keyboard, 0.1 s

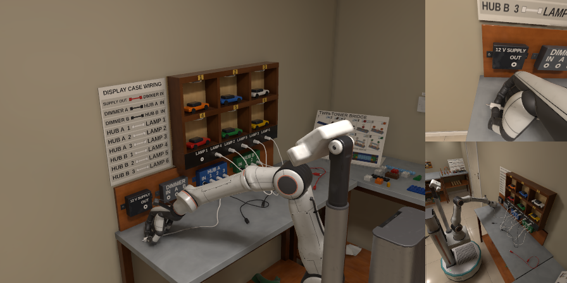R -291 835 1306, -46 87 -20, -38 1 92, 0, tips 25 51 154, 26 81 156, 9 61 93, -14 58 83, -30 58 75. Base. Camera 835, -1 31 95, 100 4 0

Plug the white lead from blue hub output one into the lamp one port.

> d7 r15 w5 e2 l1 thumb 0 1 -1 index 0 -1 -1 middle 0 0 -1 ring -1 0 -1
